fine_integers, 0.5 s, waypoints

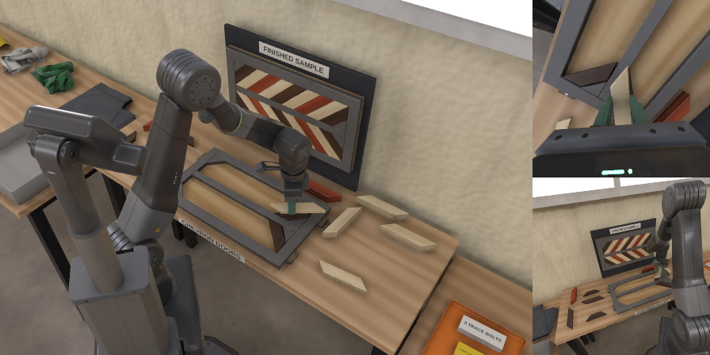R 217 -435 77, -1 0 -100, 98 -20 -1, 30. Base. Camera -690 -170 1124, 70 -15 -70, -21 -98 -1
21707,-43475,7656,-24305,-19808,50,3011,0,0,0

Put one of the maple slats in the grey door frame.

26356,-41898,5323,-23049,-21318,0,2017,-7,15,0
